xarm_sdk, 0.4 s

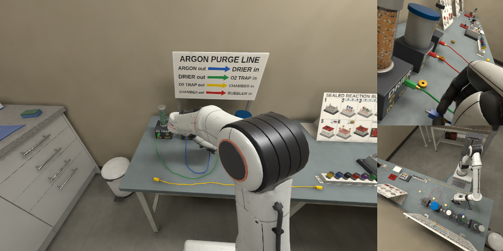R 591 73 901, 25 -10 -96, 0 -99 10, 0, tips 25 50 155, 26 77 157, 9 63 89, -14 60 80, -31 59 73. Base. Camera 28 162 1491, 79 4 -62, 6 -100 0
arm.set_servo_cartesian([591.2, 73.2, 900.9, 173.8, -14.6, 1.8])
arm.set_gripper_position(0)
arm.move_thumb(24.7, 49.8, 155.2)
arm.move_index(26.1, 76.8, 157.4)
arm.move_middle(9.5, 63.4, 89.5)
arm.move_ring(-14.0, 60.4, 80.2)
arm.move_little(-31.3, 58.8, 73.0)
base.move(0.0, 0.0, 0.0)

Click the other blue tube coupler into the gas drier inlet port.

arm.set_servo_cartesian([616.5, 74.1, 894.8, 173.7, -14.2, -0.8])
arm.move_thumb(25.7, 59.9, 151.0)
arm.move_index(28.1, 65.9, 151.3)
arm.move_middle(9.4, 63.5, 89.7)
arm.move_ring(-14.1, 60.6, 79.7)
arm.move_little(-30.5, 58.4, 73.6)
base.move(0.1, 0.0, 0.0)
